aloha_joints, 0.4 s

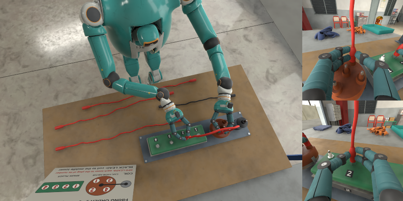R joints 54 14 -39 82 -21 -50 147, 685 11 118, 96 17 -22, 18 -98 4, 8, tips 0 -13 144, 12 13 146, -12 12 146. L joints 44 32 -14 81 -129 28 -103, 718 187 135, 88 -43 -20, -45 -89 -2, 8, tips 0 13 144, 12 -12 146, -12 -11 146. Torso joints 476. Base. Camera 738 -191 951, -32 12 -94, 33 94 1
[0.771, 0.560, -0.253, 1.410, -2.258, 0.490, -1.795, 0.06, 0.000, 0.013, 0.144, 0.012, -0.012, 0.146, -0.012, -0.011, 0.146, 0.942, 0.236, -0.689, 1.429, -0.363, -0.877, 2.564, 0.06, 0.000, -0.013, 0.144, 0.012, 0.013, 0.146, -0.012, 0.012, 0.146, 0.476, 0.000, 0.000, 0.000]

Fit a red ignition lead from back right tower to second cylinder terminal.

[0.770, 0.561, -0.256, 1.405, -2.252, 0.483, -1.800, 0.12, 0.000, 0.017, 0.144, 0.012, -0.016, 0.147, -0.012, -0.015, 0.146, 0.939, 0.234, -0.689, 1.423, -0.370, -0.870, 2.569, 0.12, 0.000, -0.017, 0.145, 0.012, 0.017, 0.147, -0.012, 0.016, 0.146, 0.477, 0.000, 0.000, 0.000]
